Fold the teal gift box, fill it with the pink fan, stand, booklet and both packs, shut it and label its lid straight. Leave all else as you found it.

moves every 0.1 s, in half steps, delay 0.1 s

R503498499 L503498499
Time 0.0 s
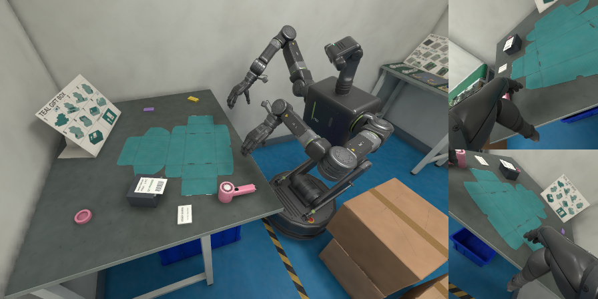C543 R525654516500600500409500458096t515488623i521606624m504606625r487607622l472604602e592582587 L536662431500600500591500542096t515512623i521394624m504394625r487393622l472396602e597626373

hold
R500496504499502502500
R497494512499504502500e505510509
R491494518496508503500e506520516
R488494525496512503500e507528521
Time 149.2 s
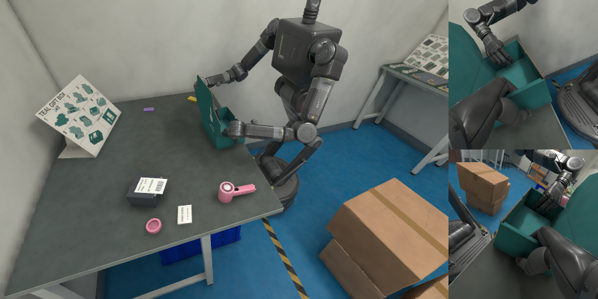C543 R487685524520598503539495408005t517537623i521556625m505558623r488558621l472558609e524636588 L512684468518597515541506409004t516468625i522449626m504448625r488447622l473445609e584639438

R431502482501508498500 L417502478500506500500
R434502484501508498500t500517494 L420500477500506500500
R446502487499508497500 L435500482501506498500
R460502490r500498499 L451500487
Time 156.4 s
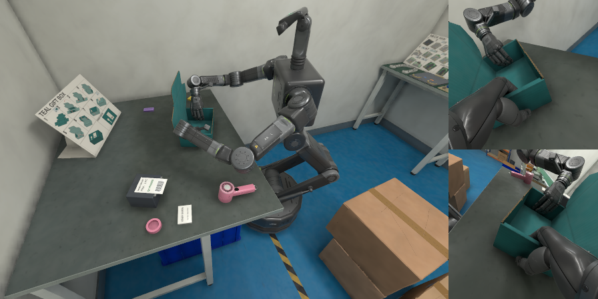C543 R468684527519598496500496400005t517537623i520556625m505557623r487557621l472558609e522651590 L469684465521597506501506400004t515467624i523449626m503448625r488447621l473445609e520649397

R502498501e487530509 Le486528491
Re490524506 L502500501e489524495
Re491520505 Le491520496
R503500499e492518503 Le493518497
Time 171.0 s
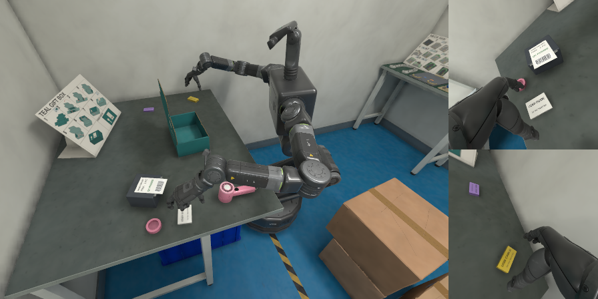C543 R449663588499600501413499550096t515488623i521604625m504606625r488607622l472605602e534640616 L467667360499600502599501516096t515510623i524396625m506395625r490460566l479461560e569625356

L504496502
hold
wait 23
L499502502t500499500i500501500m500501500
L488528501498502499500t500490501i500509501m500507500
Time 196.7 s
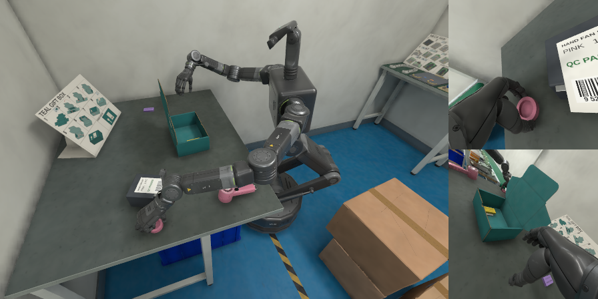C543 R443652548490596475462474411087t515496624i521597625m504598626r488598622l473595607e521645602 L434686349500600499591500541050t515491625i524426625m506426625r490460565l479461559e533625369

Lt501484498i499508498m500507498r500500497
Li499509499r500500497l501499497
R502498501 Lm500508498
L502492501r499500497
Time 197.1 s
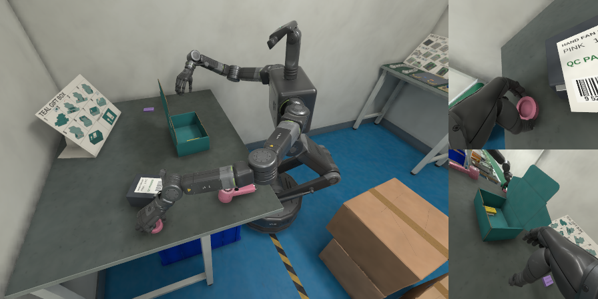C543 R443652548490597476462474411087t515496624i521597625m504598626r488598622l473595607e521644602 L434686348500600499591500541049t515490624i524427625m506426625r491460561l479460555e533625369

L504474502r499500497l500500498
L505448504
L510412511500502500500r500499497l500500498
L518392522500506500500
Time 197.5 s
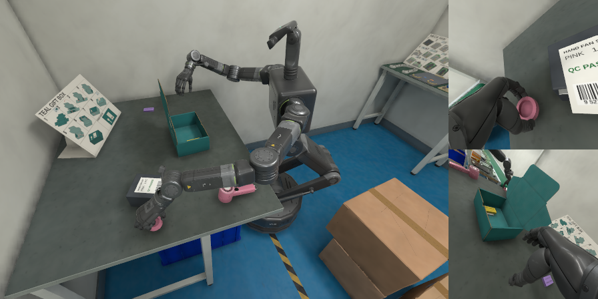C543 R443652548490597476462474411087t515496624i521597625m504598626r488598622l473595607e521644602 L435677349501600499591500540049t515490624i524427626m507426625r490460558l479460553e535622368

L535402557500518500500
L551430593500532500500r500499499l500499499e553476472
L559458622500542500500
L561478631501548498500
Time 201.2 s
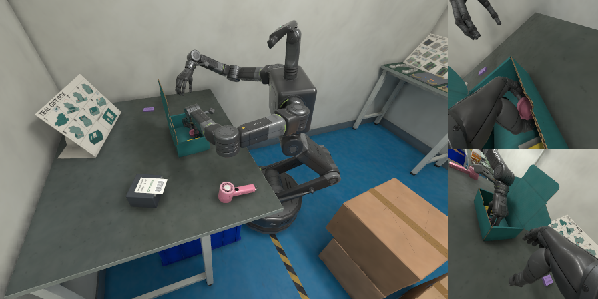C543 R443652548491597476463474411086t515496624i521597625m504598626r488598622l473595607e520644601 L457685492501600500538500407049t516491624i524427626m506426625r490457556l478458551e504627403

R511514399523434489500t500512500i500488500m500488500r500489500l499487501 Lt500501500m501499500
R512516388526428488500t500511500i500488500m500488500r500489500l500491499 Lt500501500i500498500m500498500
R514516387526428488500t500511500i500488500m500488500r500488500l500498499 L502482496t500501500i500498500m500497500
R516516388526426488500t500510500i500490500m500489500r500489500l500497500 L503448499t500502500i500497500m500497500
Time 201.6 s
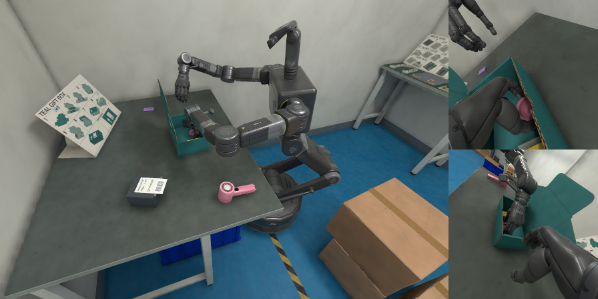C543 R445656529506599490504490401058t515509625i521582625m504583626r488584622l473579609e504636578 L457686492501600500538499407053t516493624i524425626m507424625r490457556l478458551e504627403

R517512415520442492500t500508500i500495500m500495500r500495500e458442375 L502408501t500505500i500490500m500491500r500501504l500501503e499452497
R511504454511470496500t500503500i500498500m500497500r500497500e482462431 L504378502t500502500e500438500
Rt500499500i500499500 L511380477t499499500r500502507l501502506e511446481
Rt500504499i500496499m500499499 L529414436503498495500t499496500l501501504e536468440
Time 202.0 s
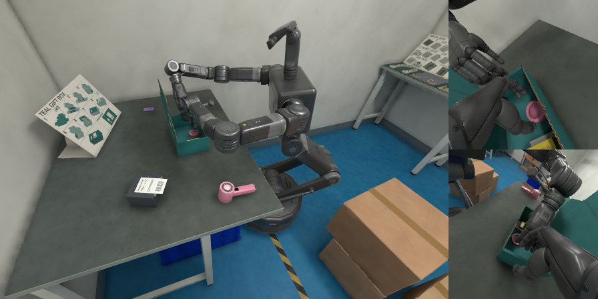C543 R447658515512599505536500407040t515518625i521575625m504572625r488576622l473577609e499628562 L458667491501600500537499407064t516496624i524416626m507418625r490458559l478459553e505616401

R504502500500500500500t500502500i500499500m500503500 L542452394504498491500m499496500r500499503l500500503
L553482366503498488500t500498500r500500502l500500502
L559498355504498487500m500499500r500500502
L559504355504498487500r500501503e597524400
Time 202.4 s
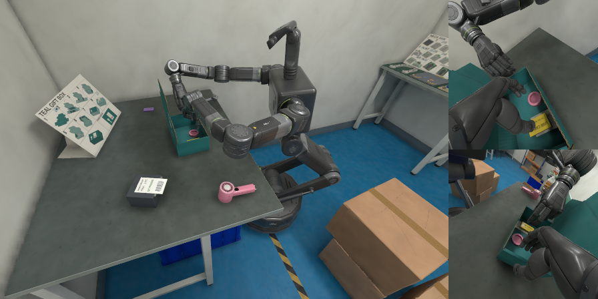C543 R448658515512599504536500407039t515520624i521574625m504574625r488575622l473577609e499629562 L467658469506600502539500408063t515492624i524415625m506414625r490459564l478460558e520617380

L547502389503500490500m500501500r500500501l501500501e579516429
L525500443r500501501e540502468
L509500486e511500492
L501500503499500497500l500501501
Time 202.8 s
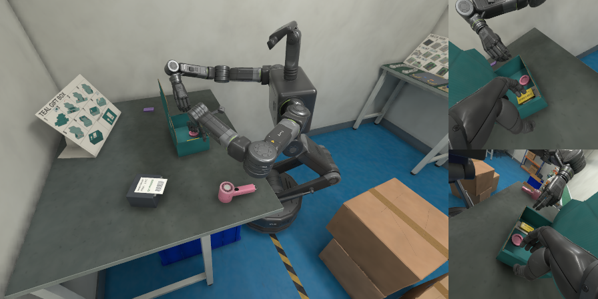C543 R448658515512599504536500407040t515520625i521574625m504575625r488575622l473577609e499628562 L474659451511599504539500408063t515492624i524415625m506415625r490460566l479460559e530618371

hold
hold
hold
L503498499
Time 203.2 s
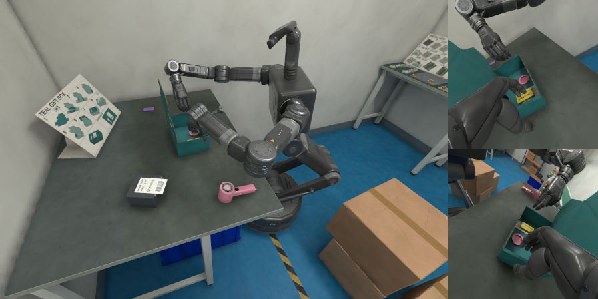C543 R448658515512599504536500407040t515520625i521574625m504575625r488575622l473577609e499629562 L474659451512599504539499408063t515492624i524415625m506415625r490460566l478461560e530619371

R504498502
hold
R504498502
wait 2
R505508498t500505500i500495500m500496500r500494500l500495500 L501508503t500495500i500505500m500505500
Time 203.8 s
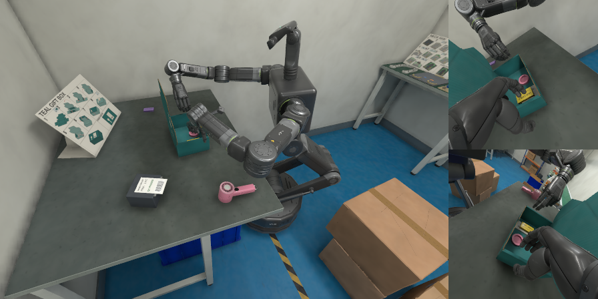C543 R448658515512599504536500407040t515520625i521574625m504575625r488575622l473577609e499629562 L474659451512599504539499408063t515492624i524415625m506415625r490460566l478461560e530619371

R505518494e502508501 L501520503
R506532492t500505500i500495500m500496500r500494500l500495500e502510505 L500534504t500495500i500505500m500505500
R504540495t500505500i500495500m500496500r500494500l500495500e502514505 L499540506t500496500i500505500m500505500
R505544498t500505500i500495500m500496500r500494500l500495500 L500542509t500496500i500505500m500505500
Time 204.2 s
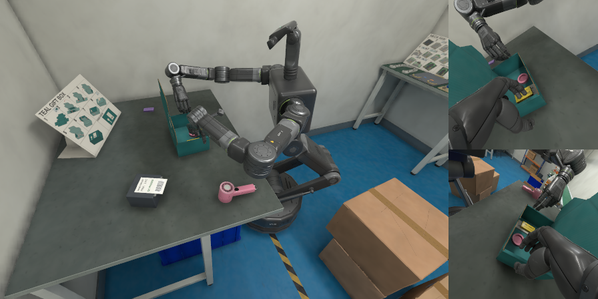C543 R448663514512599505536500407030t515525625i521569625m504571625r488569622l473572609e499631563 L474664451512599504539499408053t515488624i524420626m506420625r490460566l478461560e530621371

R505540498t500505500i500495500m500496500r500494500l500495500 L500538509t500496500i500505500m500505500
R505538498t500505500i500494500m500496500r500494500l500495500 L499534506t500496500i500505500m500505500
R504536497t500505500i500494500m500496500r500494500l500495500 L499530506t500496500i500506500m500505500
R503530499t500505500i500494500m500496500r500494500l500495500 L499516506t500496500i500506500m500505500
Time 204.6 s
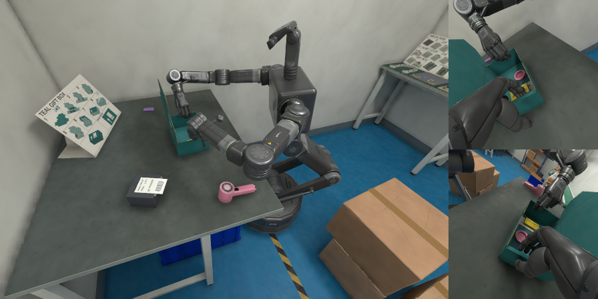C543 R449672513512599504536500407018t515531625i521562626m504565625r488561622l473565609e500636564 L473672452512599504539499408042t515483624i524427626m506426625r490460566l478461560e529624372

R503520499t500505500i500494500m500496501r500494500l500495500 L500504509t500496500i500506500m500505500
Rt500500499i500494500m500496501r500494500l500495500 L501502507500500500500t500496500i500506500m500505500
R503502499t500499499i500494500m500495500r500494500l500495500 L501502507t500495500i500506500m500505500
Ri500495499m500494499r500499499l500495500 L499500506t500495500i500506500m500505500
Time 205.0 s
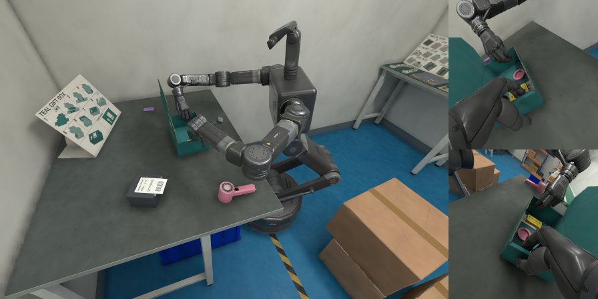C543 R449676513512599504536500407011t515532625i521555626m504561626r488555622l473559609e500637563 L473674454511599505539500408031t515478624i524433626m506432625r490460565l478461560e528624373

Ri500498500m500494500l500495500 L499500506t500495500i499500500m500505500
Ri500499499m500495500 L500500504t500495500m500505500
Rm500495500 Lt500495500m500501500
Rt500506499i500495498m500499499l500496500 L503500504t500495500m500499500
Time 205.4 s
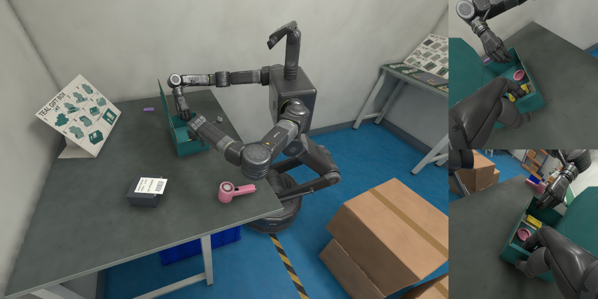C543 R449676513512599504536500407008t515530624i521553626m504554626r488554621l473554609e500637563 L472674454511599505539500408022t515472625i523435626m506437626r490460565l478461560e527624373

Rt501513496i499491497m501498498r500499500 Lt500495500
R502498501t502520494i499488496m501497497r500498499l500498500 L502500505t500495500
Rt502521493m500496498l501498499 Lt500495500
Ri499488495l501497499 Lt500495500
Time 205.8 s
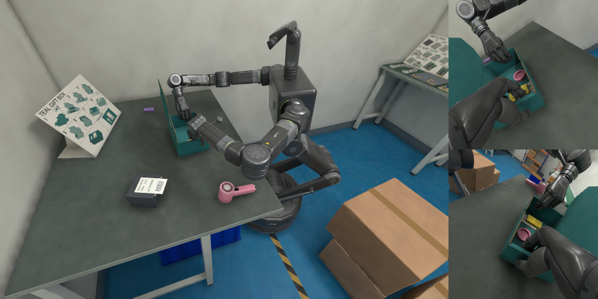C543 R449676513512599505536500407005t516532624i521551626m504553624r488553621l472552610e500637563 L472674455511599505539500408017t515466625i523434626m506436626r490460565l478461560e527624373

Rl501498499 L501498503t500495500
Lt500495500
R505498504500502500500l501498499 L501498503500502500500t499495500
R513496511500508500500 L497498505500508500500t500496498i500504499m500503499
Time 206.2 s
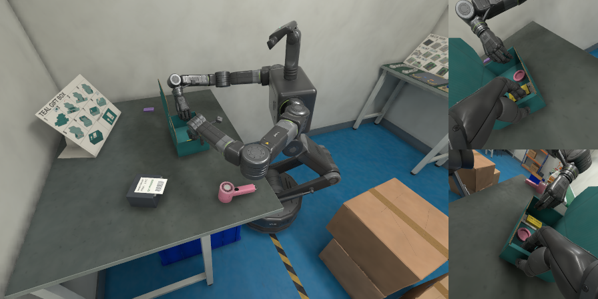C543 R449676512512599505536500407005t516532624i522551625m504552625r487553621l473552609e500637563 L472674455511599504539500408012t515462625i523434626m506436626r490460565l478461560e527624374

R525496523498516499500 L492498512500516500500t501489495i500507498m500506497r500499498l501499498
R536496535498526499500 L484496519500524500500t502483492i499510497m500509496r500500497
R547496545500534500500 L478496527500532500500t502482492i499508497m500508496r500500497l501499497e456502541
R556496545500538500500 L475496533500536500500i499506498m500507497r500500497e452502548
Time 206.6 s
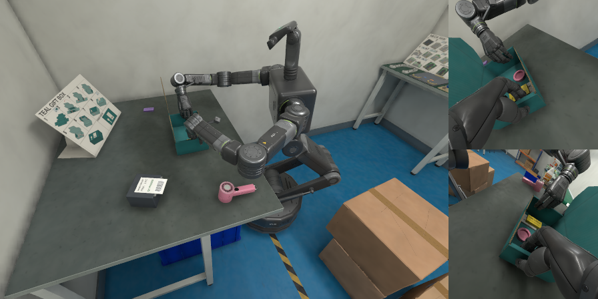C543 R454675517512599503523500403005t516532624i522551625m504552625r487553621l473552609e506643579 L470674457512599503527500404005t516460624i523440624m506439624r490460564l479460558e521625379

R556498540498536499500 L475496533500536500500r500500497l501500498e453504553
R545498531498528499500 L481496526500530500500l500500498
R533498520500522500500 L486498520500522500500r500500497l500500498
R517496510 L492498512500512500500l500500498
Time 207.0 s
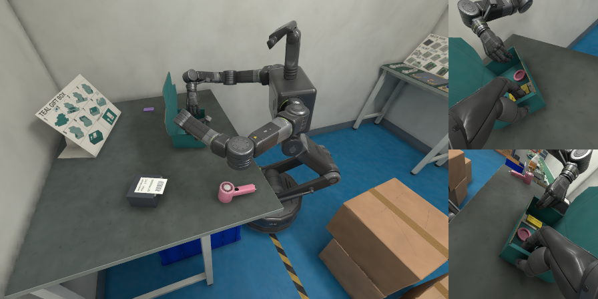C543 R464676525513599500501500400005t516532624i522551625m504552625r487553621l473552609e515647594 L465674463512599500504499400005t516459623i523440624m507439624r490460561l479460555e513626388

hold
Rm501498499l502498499 Lr500499498l500499498
hold
hold
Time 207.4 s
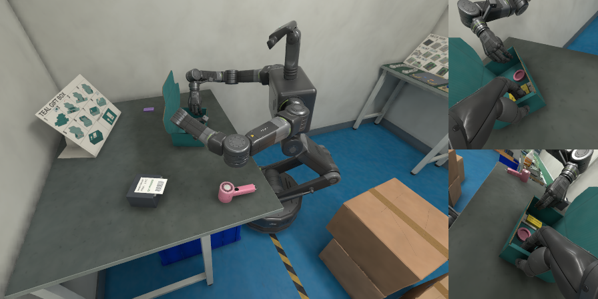C543 R465675526513599500497500400005t516532624i522551625m504552625r487553621l473552609e516647594 L464674464513599500500499400005t516459623i523440624m507439624r490459558l478459553e513626389

Rl501499499 Lr500499499l500499498 B500499503
B500498512
B501495526
Rl500500499 Lr500499499 B501493540
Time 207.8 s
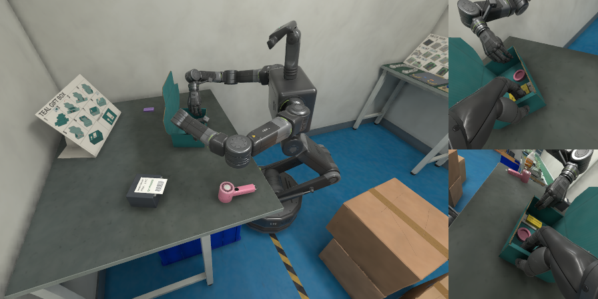C543 R464675522513599500501500400005t516532624i522551625m504552625r487553621l474552609e512647593 L465674460512599500504499400005t516459623i523440624m507439624r490458557l478458551e516626387

B501490552
R503498499 B501489561
Rl500501501 B502487570
B502486575
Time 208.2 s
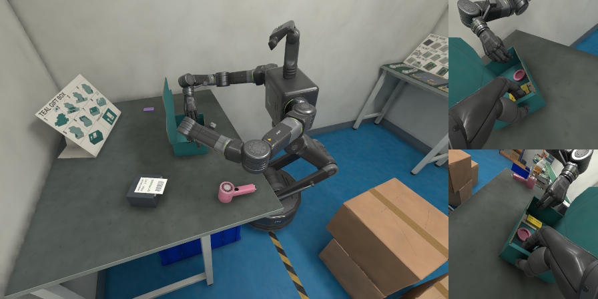C543 R460675505513599502518500402005t516532624i522551625m504553625r487553621l473553608e496647582 L472674444512599502521499402005t516459623i523440624m507439624r490458556l478458551e535626380

B502485578
B502486576
B503486574
B502487568
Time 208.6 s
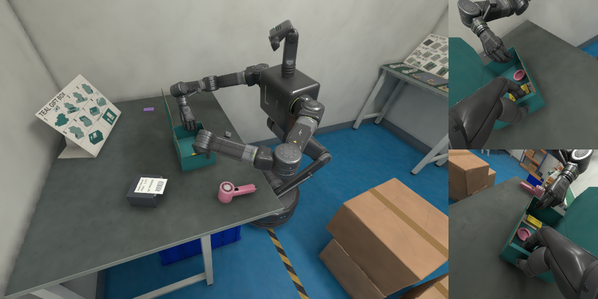C543 R460675481512599505540500408005t516532624i522551625m504553625r487553621l473553609e477647564 L485674424511599505542500409005t516459623i523440624m507439624r490458556l478458551e560626376

B502489561
Rt501521493m500499500l499500500 B501491550
B501493539
B500495525
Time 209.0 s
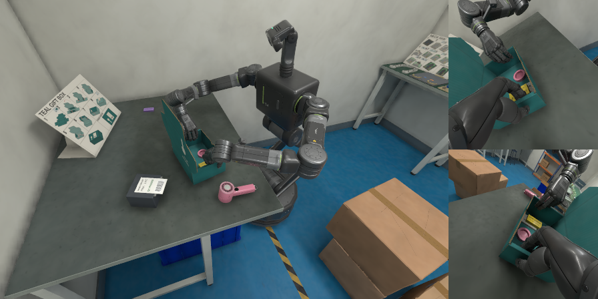C543 R463675465511599507553500415005t516532624i522551626m504553625r487553621l473553609e467647550 L496674412511599507556500417005t516459623i523440624m507439624r490458556l478458551e578626377

B500498511
hold
hold
R502498501t501517494i498490496l500499500 L502498501t501487495i500504499m499506498
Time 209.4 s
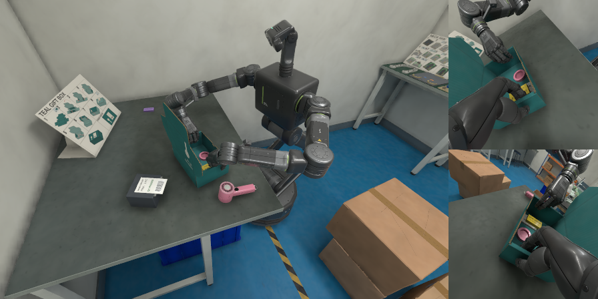C543 R463675463510599507555500416005t516532624i522551626m504553625r487553621l472553609e466647548 L498674411510599507557500418005t516459623i523440624m507439624r490458556l478458551e581626377

Rt500507499i499496499m500499500 Lt500495498i500502499m500502499
Rt500499500i500501500m500501500r500501500l500501500 Lt500501500i500499500m500499500
Rt500499500l500502500 Lt500501500
Rt500499500i501503500m500502500r500503500l500503500 Lt500501500i500498500m500498500
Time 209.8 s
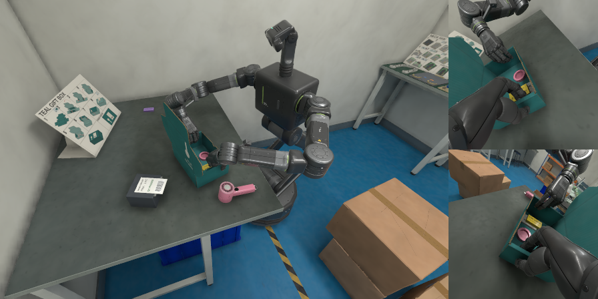C543 R463675463511599507555500416008t516530625i522553626m504554625r487554621l473554609e466647548 L498674411510599507557500418008t516462624i523439624m507438624r490458556l478458551e581626377

Rt500498500m500503500r500503500l500503500 Lt500501500i500497500m500498500
Rt500496500i500506500m500507500r500507500l500506500 Lt500506500i500494500m500495500r500500501l500500501
Rt500491499i499512499m500512500r500509500l500513500 Lt500517500i500488501m500489501r500500503l500501504
Rt500487500i499517500m500515500r500514501l500514500 Lt500519500i500485501m500485501r500501503l501503504
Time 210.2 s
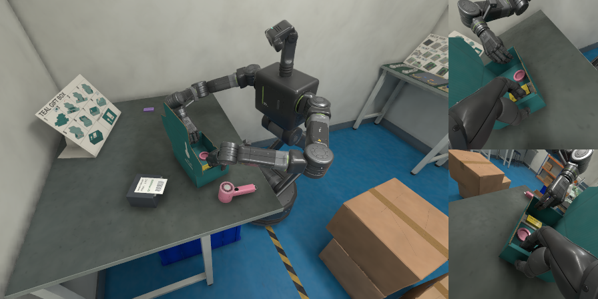C543 R463675463511599507555500416019t516526625i522559626m504561625r487561621l472561609e466647548 L498674411510599507557500418021t516468624i523432624m507433624r490458557l478459552e581626377

Rt500485500i499519500m500518500r500517501l499515501 Li500489501m500490501r500502507l500501504
Rt499483500i499520500m500515500r500520501l500520500 Li500496500m500496500l500500502
Rt500483500i499519500m500517501r500515501l499521499 Li500501500r500500504l500500502
Rt500482500i500519500m500519500r500520500l500519496 Lr500500502
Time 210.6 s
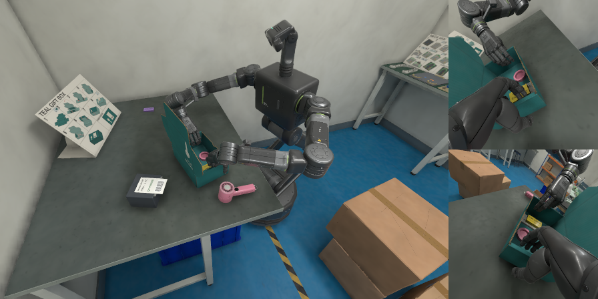C543 R463675463511599507555500416061t515507625i521584626m504581626r487582622l472586610e466647548 L498674411510599507557499418044t515482624i523423625m507423625r490460564l478460556e581626377

Rt500483499i500518500m500520500r500517499l500515495 Lr500500502l501500502
Rt500488498i500513499m500515499r500515499l500511495
Rt500495499r500509499 Ll500500502
Rt500499500r500505500
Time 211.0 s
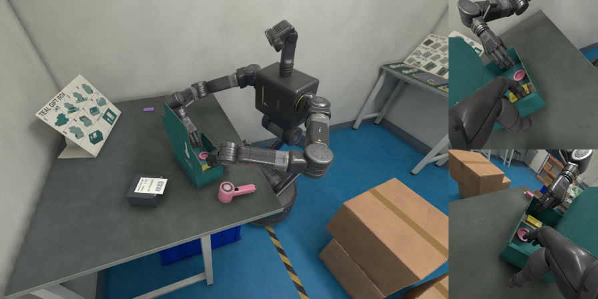C543 R463675463511599507555500416096t515490623i521601626m504602625r487601622l472601604e466647548 L498674411510599507557499418044t515483624i523424625m507423625r490460565l479460558e581626377

Rt500501501 Lr500500501
R502494501 L502494501l501500501
R502460501 L502466501
R499422502500504500500 L504430497500498500500
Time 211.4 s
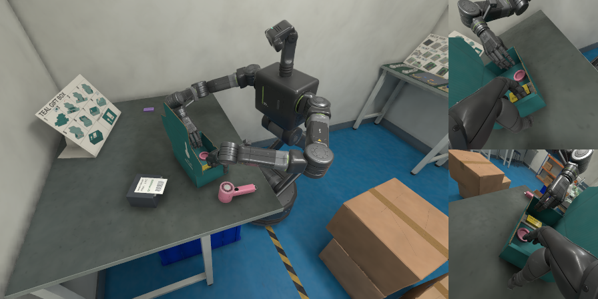C543 R463673463511599507555500416095t515491624i521600626m504603625r487604622l472602604e466647548 L498672411511599507557499418044t515483624i523424625m507423625r490460566l479460559e581625377

R484404519501524503500 L517410475500486504500
R467416542503550504500 L531416444498470508500e561464483
R447442563502572505500 L548436414499456511500e599474479
R433466579502584505500 L556452398500446513500e615486482
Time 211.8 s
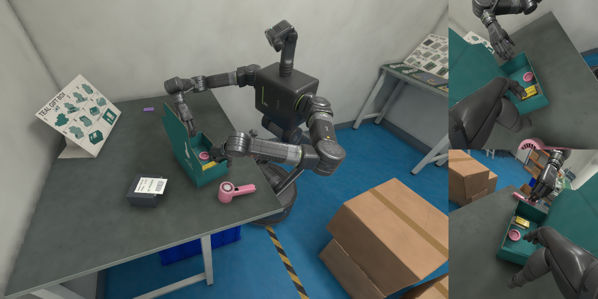C543 R457657470510599505527502404095t515491624i521600626m504603625r487604622l472602604e464639557 L503656401504600507572502430044t515483624i523424625m507423625r490460566l479460559e592619374

R418490592502582505500 L560466389499440515500e616500489
R406500603502574505500 L560468385499440515500e612500498
R402506608502564505500 L559466386499440515500e606498506
R401510610502558505500 L559464386499440515500
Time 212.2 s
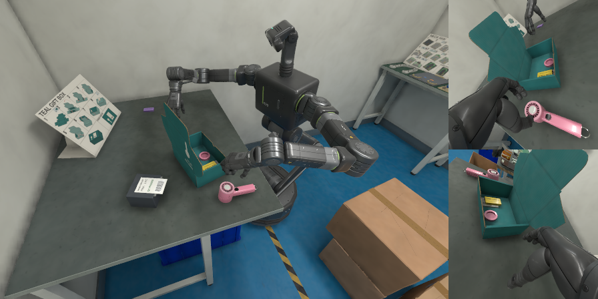C543 R438656490508600501474503403095t515491624i521600626m504603625r487604622l472602604e469636578 L515649378490599506593511466044t515483624i523424625m507423625r490460566l479460559e616618374

R402510608503556504500 L560466389498440514500
R401510610503554504500 L560468389498440514500
R401510610502554505500 L560466389497440516500
R402510608502554505500e520486536 L556468394498442514500
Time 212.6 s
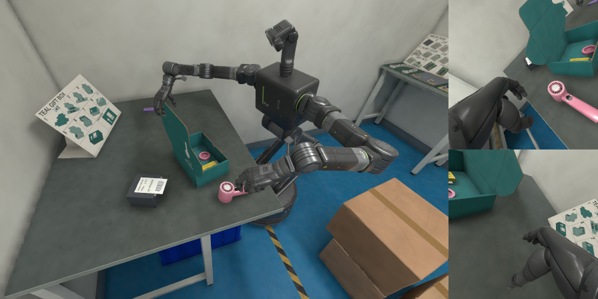C543 R418659511506600500440503420095t515491624i521600626m504603625r487604622l472602604e474634589 L526643355479598499597521507044t515483624i523424625m507423625r490460566l479460559e632619377

R400510612502556505500 L540476426499460511500
R401510610502556505500
R400512607503554504500
R400512607503554504500 L499498502498500499500
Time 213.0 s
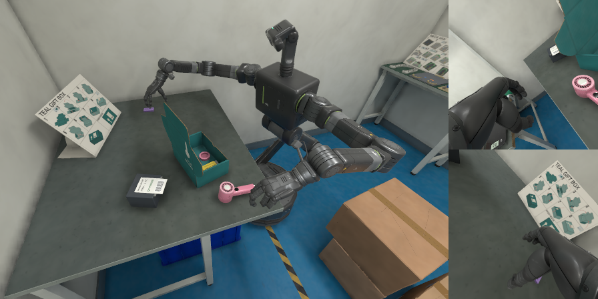C543 R397661533503600499414502450095t515491624i521600626m504603625r487604622l472602604e476632592 L531640345475597494594526524044t515483624i523424625m507423625r490460566l479460559e636620379

R399510609504556506500
R406510603504554506500
R438504568502534505500
R475500528501514503500
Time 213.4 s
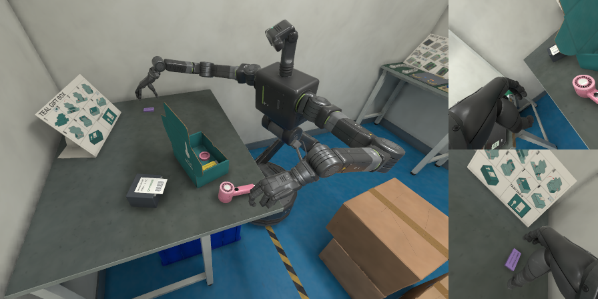C543 R379664553501600500402501482095t515491624i521600626m504603625r487604622l472602604e473632587 L531640345475597494594526524044t515483624i523424625m507423625r490460566l479460559e636620379

R497496501
hold
hold
hold
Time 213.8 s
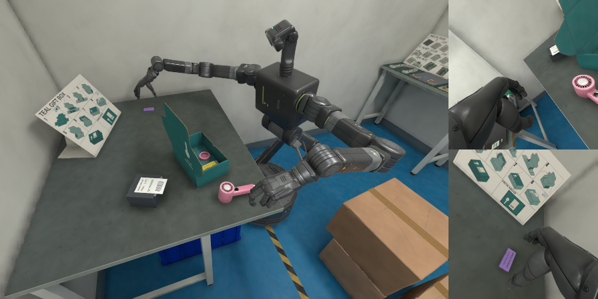C543 R378663553500600500401500483095t515491624i521600626m504603625r487604622l472602604e473632586 L531640345475597494594526523044t515483624i523424625m507423625r490460566l479460559e636620379

hold
R500498496
R498498495 L503500499
hold
R502498501
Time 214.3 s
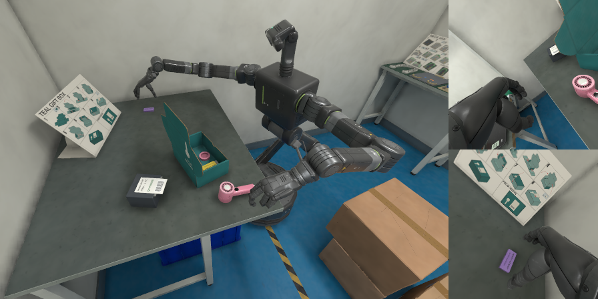C543 R377664553500600500402500483095t515491624i521600626m504603625r487604622l472602604e472633586 L531640345475597494594526523044t515483624i523424625m507423625r490460566l479460559e636620379

hold
hold
R497532501500502500500t500504500i500502499m500497500r500498500e500504500
R492564498t500506500i500499499m500495500r500495500l501498501
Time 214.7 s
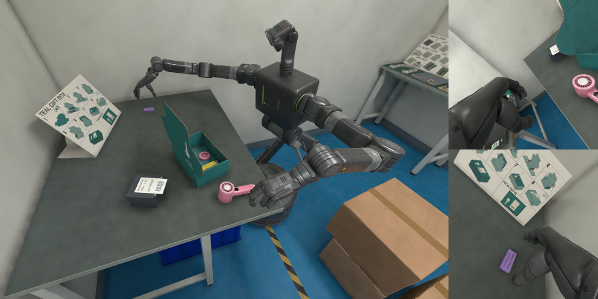C543 R377664553500600500402500483095t515491624i521600626m504603625r487604622l472602604e472633586 L531640345475597494594526523044t515483624i523424625m507423625r490460566l479460559e636620379

R491578500t500506500i500500499m500495500
R494566499t500506500m500495500r500495500
R497550501t500506500m500495500r500495500l500498501
R501538498t500506500i500504498m500495500r500495500
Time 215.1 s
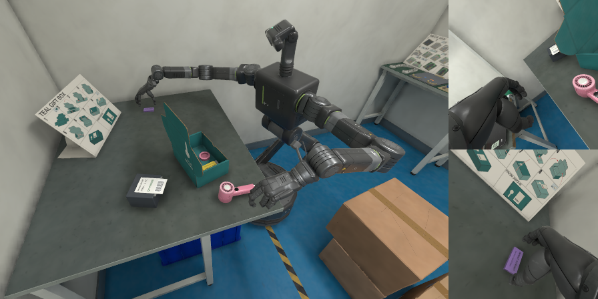C543 R376679552500600500401500484082t515499624i521595627m504596625r487598622l472600604e472637585 L531640345475597494594526523044t515483624i523424625m507423625r490460566l479460559e636620379

R500532500t500506500i500508498m500495500r500495500l500498501
R500530500t500506500m500495500r500495500
R502520501500502500500t500506500m500495500r500495500l500499501
Rt500505500i500503499m500495500r500495500l500498501
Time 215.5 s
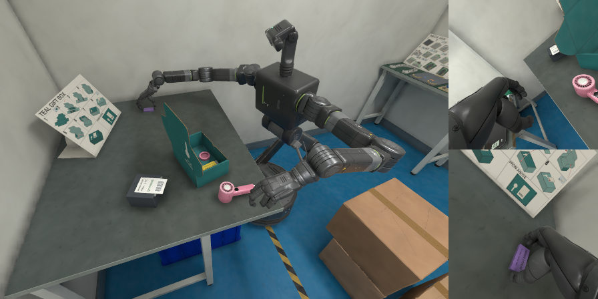C543 R375686552500600500401500484075t515506624i521602625m504590625r487591622l473598605e473640584 L531640345475597494594526523044t515483624i523424625m507423625r490460566l479460559e636620379

Rt500505500m500495500r500495500l500497501
Rt500505500m500495500r500495500l500495502
Rt500503500i500499500m500499500r500503500
Rt500508500i500497501m500499500
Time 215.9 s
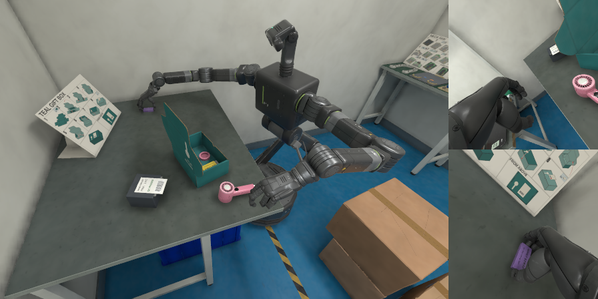C543 R375686552500600500401500484070t516509624i521602625m504586625r487586622l473592608e473640584 L531640345475597494594526523044t515483624i523424625m507423625r490460566l479460559e636620379

Rt500514499i500495501m500497499
Ri500496501
Ri500496501m500492499r500499500l499501500
Ri500497501m500489499r500498500l499500500
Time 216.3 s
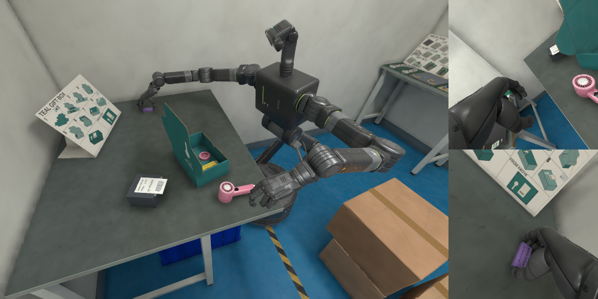C543 R375686552500600500401500484063t516515624i521596627m504590625r487590622l473590609e473640584 L531640345475597494594526523044t515483624i523424625m507423625r490460566l479460559e636620379

Rt499509499
hold
Rt499510499
R501496503
hold
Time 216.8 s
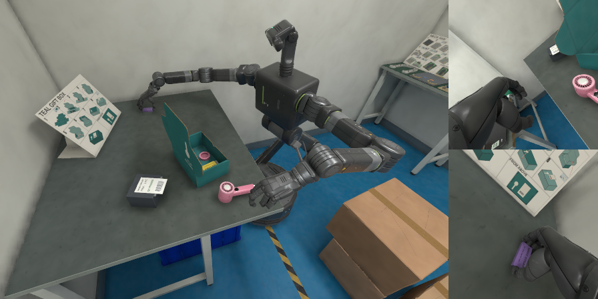C543 R375686552500600500401500484062t516514624i521594628m504589625r487589622l472590609e473640584 L531640345475597494594526523044t515483624i523424625m507423625r490460566l479460559e636620379

hold
hold
R504474500
R506448501t498510499
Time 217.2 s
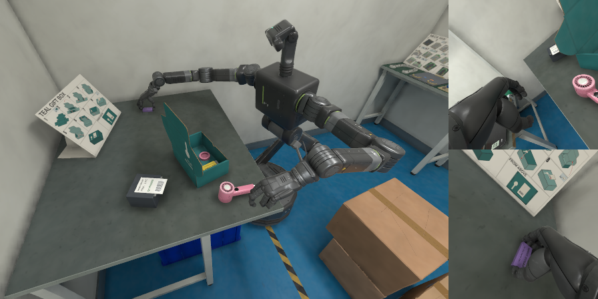C543 R376685552500600500401500484062t516514624i521594628m504589625r487589622l472590609e473639584 L531640345475597494594526523044t515483624i523424625m507423625r490460566l479460559e636620379

R512412499499498502500
R523394489500494500500
R550404460500478500500
R576432430500462500500e514480531 L502498501
